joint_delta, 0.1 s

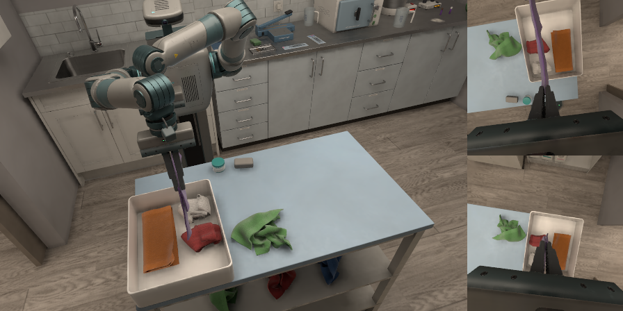R joints 112 3 -91 37 -82 101 -146, 790 -78 1192, 14 0 -99, 0 -100 0, 5. L joints 133 0 -114 74 138 -85 61, 579 -77 1192, -1 0 -100, -1 -100 0, 4. Torso joints 665. Base. Camera 1363 -37 1761, -74 15 -66, 26 96 -7

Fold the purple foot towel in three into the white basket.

R500497500497499500499501 L501503500503500501501496 B500461500
